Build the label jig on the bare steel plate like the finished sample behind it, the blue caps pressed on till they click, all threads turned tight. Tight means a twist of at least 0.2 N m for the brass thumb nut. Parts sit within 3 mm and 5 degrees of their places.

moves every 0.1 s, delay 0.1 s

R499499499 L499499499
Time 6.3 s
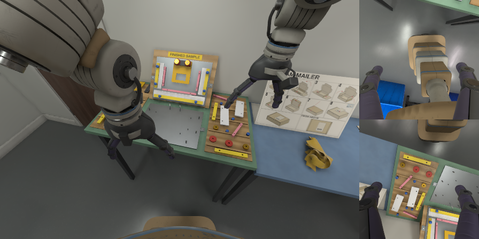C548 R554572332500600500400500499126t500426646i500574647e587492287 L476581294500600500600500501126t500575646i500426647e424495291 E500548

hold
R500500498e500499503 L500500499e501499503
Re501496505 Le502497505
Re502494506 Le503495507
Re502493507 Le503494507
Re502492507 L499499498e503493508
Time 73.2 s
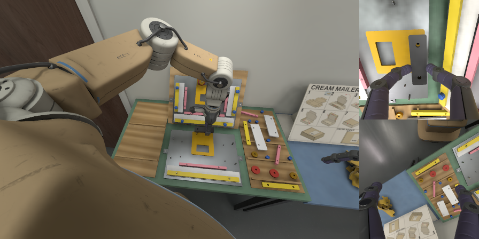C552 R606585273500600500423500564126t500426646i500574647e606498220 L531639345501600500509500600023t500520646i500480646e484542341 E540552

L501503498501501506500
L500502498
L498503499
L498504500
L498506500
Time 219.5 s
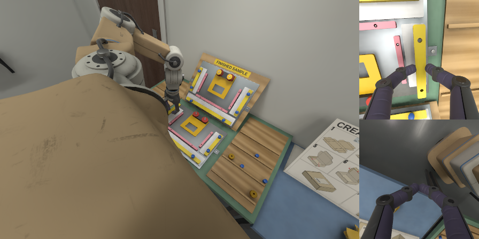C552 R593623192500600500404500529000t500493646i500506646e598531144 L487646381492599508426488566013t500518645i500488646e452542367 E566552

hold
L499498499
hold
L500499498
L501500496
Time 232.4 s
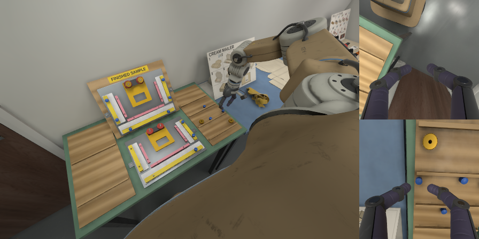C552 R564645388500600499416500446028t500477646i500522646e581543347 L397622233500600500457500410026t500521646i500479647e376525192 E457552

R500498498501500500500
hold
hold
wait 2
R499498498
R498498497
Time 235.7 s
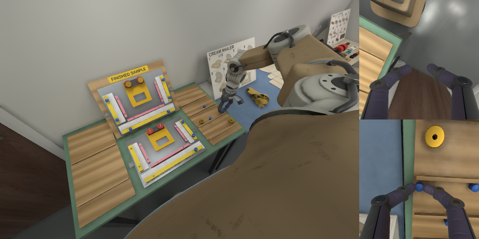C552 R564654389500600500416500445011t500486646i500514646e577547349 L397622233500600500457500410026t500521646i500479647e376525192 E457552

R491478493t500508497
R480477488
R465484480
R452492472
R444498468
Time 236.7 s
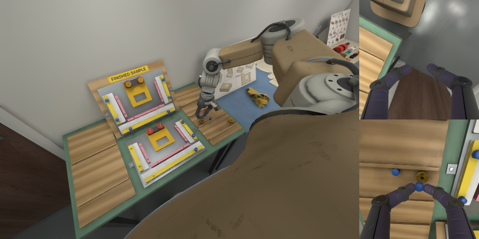C552 R528645369501600500416501445011t500486646i500514646e569544352 L397622233500600500457500410026t500521646i500479647e376525192 E457552

R445498468
R445499467500501501500
R444498468500501501500
R446498469
R444498468e441505489
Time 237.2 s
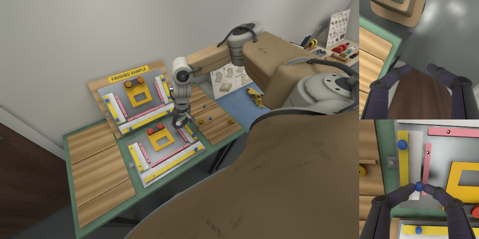C552 R499645353500600500416500446011t500486646i500514646e545547354 L398622233500600500457500410026t500521646i500479647e376525192 E457552

R445499468e442504484
R445499469e443505479
R445499469e445505474
R446498469
R447498470
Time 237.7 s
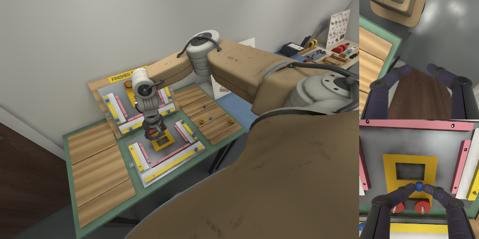C552 R470645337500600500416500446011t500486646i500514646e516549345 L398622233500600500457500410026t500521646i500479647e376525193 E457552

R450498474
R455498479
R467498490
R479499499
R491499503
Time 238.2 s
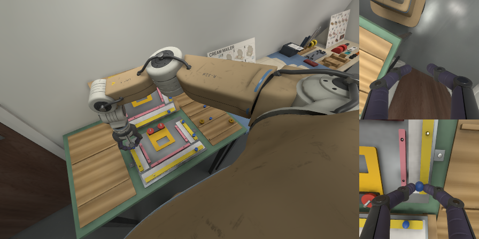C552 R444645326500600500416500446011t500486646i500514646e492552324 L398622233500600500457500410026t500521646i500479647e377525193 E457552

hold
hold
hold
R502498499500501500500
hold
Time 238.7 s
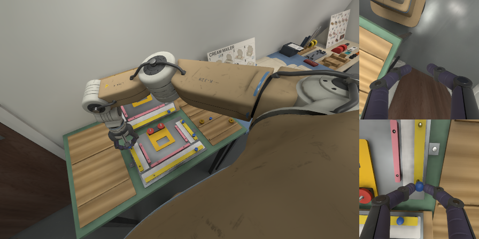C552 R442645326500600500416500446011t500486646i500514646e491552322 L398622233500600500457500410026t500521646i500479647e376525193 E457552

R503500500
R504503501
R504504501
R503503500
R502503500
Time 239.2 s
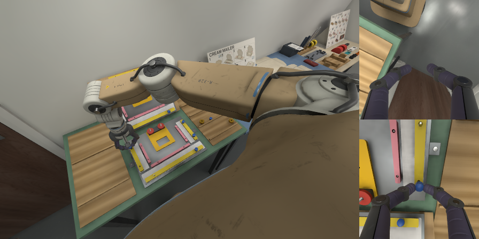C552 R443647326500600500415500447011t500486646i500514646e491553322 L398622233500600500457500410026t500521646i500479647e376525193 E457552

R502503500
R503504500
R503505499
hold
R502501499
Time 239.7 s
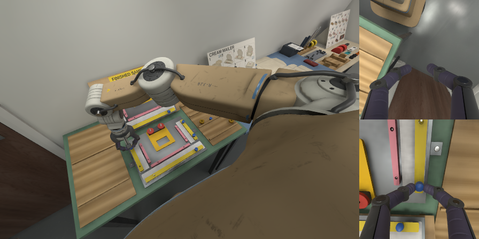C552 R443649327500600500415500447011t500486646i500514646e491554320 L398622233500600500457500410026t500521646i500479647e376525193 E457552

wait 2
R502498499
Rt500504498i500494498
R502497499t500501500i500500501
Rt500498500i500502500
Rt500496500i500504500
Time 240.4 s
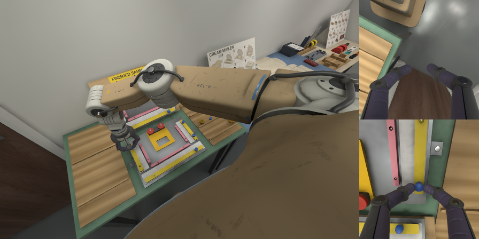C552 R443650326500600500415500447012t500485646i500514646e490555320 L398622233500600500457500410026t500521646i500479647e376525193 E457552

R503494499t500493499i500507499
R503486500t500493500i500506500
R511480505t500496500
R524480514
R539484523i500501500
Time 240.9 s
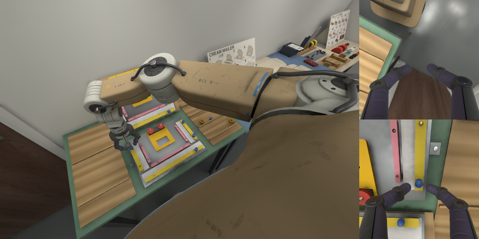C552 R445644328500600500415500447027t500477646i500521646e495550328 L398622233500600500457500410026t500521646i500479647e377525193 E457552

R550491531e543490544
R556497534e549492540
R558499535e551494534
R557499534e550496527
R558499536e551495522
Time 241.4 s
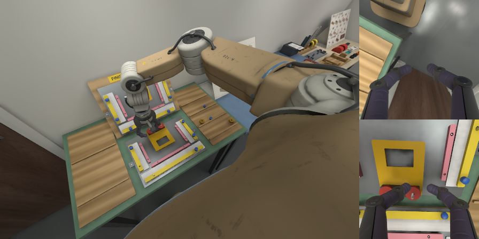C552 R470641344499600500415500447028t500477646i500521646e521546348 L398622233500600500457500410026t500521646i500479647e376525192 E457552

R556499536
R555499537
R555499539
R553498539
R553498540
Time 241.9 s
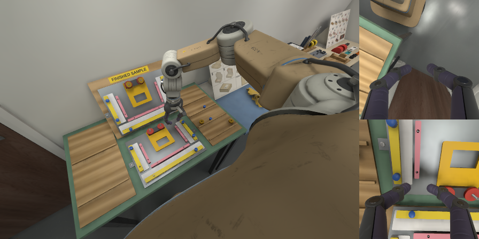C552 R498642364500600500415500447028t500477646i500521646e546545354 L398623233500600500457500410026t500521646i500479647e376526192 E457552

R553499540
R552499540
R551499540e517495499
R549500539e510498499
R543502536
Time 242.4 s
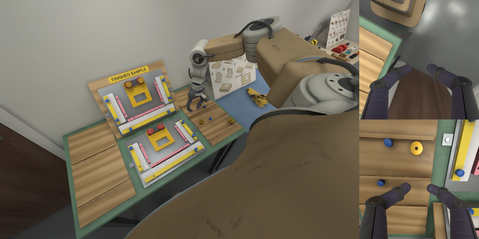C552 R523642383500600499415499447028t500477646i500521646e558543354 L398622233500600500457500410026t500521646i500479647e376526192 E457552

R536506529
R523510518
R512509509
hold
hold
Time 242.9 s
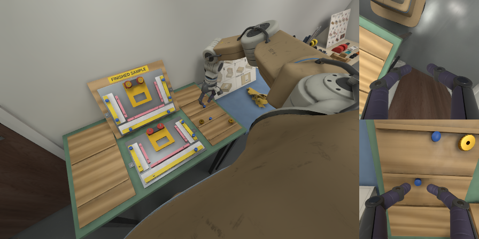C552 R538646396500600499415499447028t500477646i500521646e558546353 L398622233500600500457500410026t500521646i500479647e376525192 E457552

hold
hold
R498503500
R497509501
R497512501501500500500
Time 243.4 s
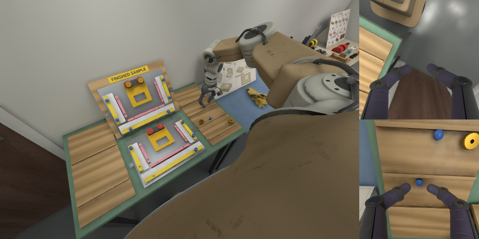C552 R538648397500600500415500447028t500477646i500521646e556548354 L398622233500600500457500410026t500521646i500479647e376525192 E457552

R499512500
R500510499
R500509498
R500505498
hold
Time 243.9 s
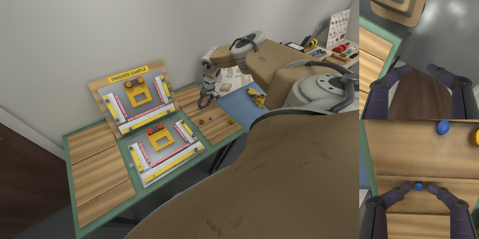C552 R537654398500600500415500447028t500477646i500521646e553552353 L398622233500600500457500410026t500521646i500479647e376525192 E457552

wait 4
R501498498
hold
hold
hold
R501498498500499500500t500505500i500496500
hold
R500497499500499500500t500505500i500496500
Rt500505500i500496500
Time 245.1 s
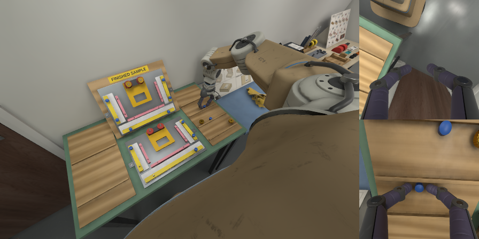C552 R538654397500600500416500446020t500481646i500518646e553553353 L398622233500600500457500410026t500521646i500479647e376525192 E457552

R500498498t500505500i500496500
Rt500505500i500496500
Rt500502500i500499500
Rt500502499i500496499
Rt500505497i500491496
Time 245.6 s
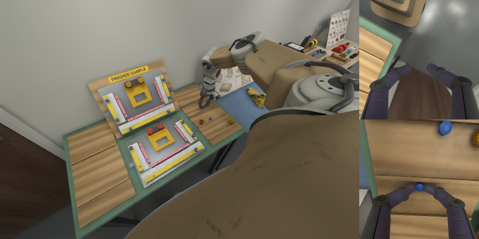C552 R538654398500600500416500446013t500486646i500516647e553553353 L398622233500600500457500410026t500521646i500479647e376525192 E457552

R500497498t500508496i500487494
R500490498i500488495
R499482496t500508497
R493478486500499500500
R485478474
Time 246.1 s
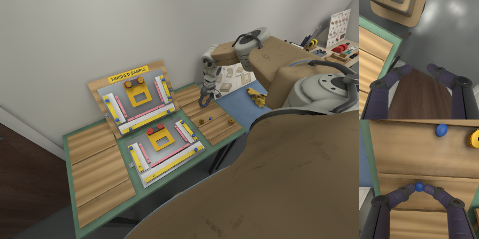C552 R537650397500600501416500446011t500486645i500514646e555550353 L398622233500600500457500410026t500521646i500479647e376525192 E457552

R475485459500498500500
R468493448500497500500e509493500
R463498442500496500500e498496501
R463499441499496500500
R463499440499496500500
